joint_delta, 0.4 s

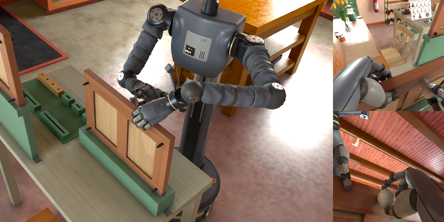R joints 36 11 -68 102 -87 -89 92, 552 -39 368, 97 -24 -2, -4 -26 96, 14, tips 1 26 125, 29 66 125, 6 45 69, -10 42 62, -22 41 56. L joints 92 36 -82 84 100 -51 37, 618 33 381, -21 -54 -82, -93 36 0, 19, tips 16 -29 124, 22 -64 125, 4 -63 125, -13 -63 121, -28 -61 110. Torso joints 836. Base. Camera 1399 510 1194, -69 -33 -65, -51 86 10

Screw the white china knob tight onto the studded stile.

R500500500500501500500491t518511496i488490496m500500500r500500500l500500500 L500500500500500500500485t503479493i499513496m500506498r500500500l500500500 B500500500
